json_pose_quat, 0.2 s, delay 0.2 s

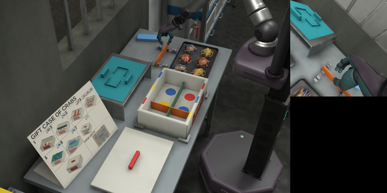R 607 39 165, 0 1 -100, 91 41 1, 20, tips 15 30 124, 23 65 126, 7 65 125, -10 40 66, -21 39 60. Base. Camera -289 1613 1429, 40 -61 -69, -83 -55 0
{"arm": {"position": [0.607, 0.039, 0.165], "rotation": [0.000, 0.544, 0.839, 0.004], "gripper": 0.020, "thumb": [0.015, 0.030, 0.124], "index": [0.023, 0.065, 0.126], "middle": [0.007, 0.065, 0.125], "ring": [-0.010, 0.040, 0.066], "little": [-0.021, 0.039, 0.060]}, "base": [0.000, 0.000, 0.000]}

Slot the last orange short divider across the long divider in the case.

{"arm": {"position": [0.650, -0.031, 0.135], "rotation": [0.000, 0.631, 0.776, 0.002], "index": [0.023, 0.065, 0.125], "ring": [-0.010, 0.040, 0.065]}}
